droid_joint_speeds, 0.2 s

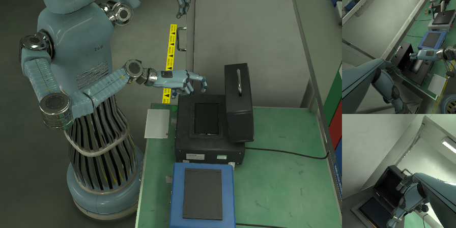R joints 87 38 -75 118 33 -47 66, 462 193 1069, 15 21 -97, 56 79 25, 97, tips 16 32 128, 26 145 128, 7 146 127, -10 63 72, -21 61 63. L joints 26 126 35 112 130 -107 63, 270 258 1332, -40 -15 -91, -85 -31 42, 108, tips 16 -23 126, 25 -155 127, 6 -155 127, -11 -156 122, -28 -156 103. Torso joints 412. Camera 1215 -524 2115, -51 43 -75, 66 75 -2

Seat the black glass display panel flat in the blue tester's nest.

[-0.26, -0.44, -0.17, -0.48, -0.20, -0.11, 0.02, 0.10, 0.000, 0.000, 0.000, 0.000, 0.000, 0.000, 0.000, 0.000, 0.000, 0.000, 0.000, 0.000, 0.000, 0.000, 0.000, 0.00, -0.01, 0.00, 0.00, -0.01, 0.00, 0.00, 0.00, 0.000, 0.000, 0.000, 0.000, 0.000, 0.000, 0.000, 0.000, 0.000, 0.000, 0.000, 0.000, 0.000, 0.000, 0.000, 0.000]
